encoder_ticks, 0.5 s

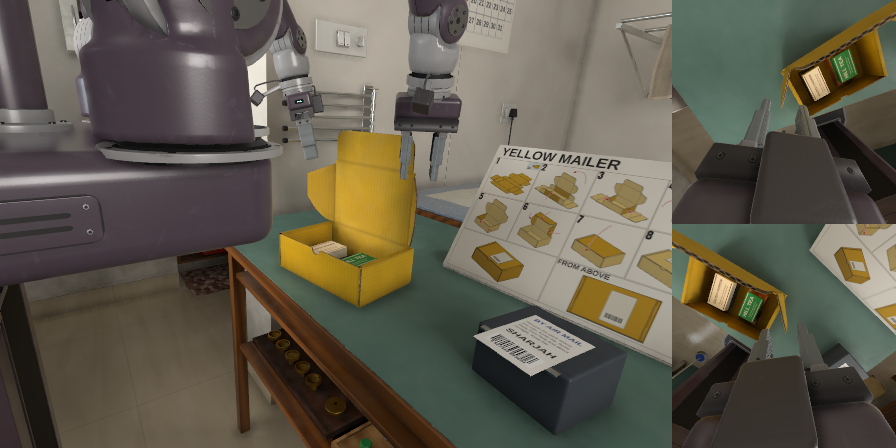R joints -16 19 22 102 16 26 -48, 456 -50 234, 15 17 -97, 75 -66 0, 38. L joints 12 0 41 105 21 26 -61, 409 228 236, 20 -12 -97, -52 -86 0, 38. Torso joints 740. Base. Camera -12 -483 328, 55 78 -30, 83 -56 4
1871,2270,2300,3206,2235,2345,1506,38,2185,2044,2520,3240,2286,2340,1349,38,740,0,0,2048

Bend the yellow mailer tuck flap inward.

1900,2344,2246,3136,2140,2459,1819,7,2150,2097,2489,3166,2114,2355,1217,76,740,0,0,2048
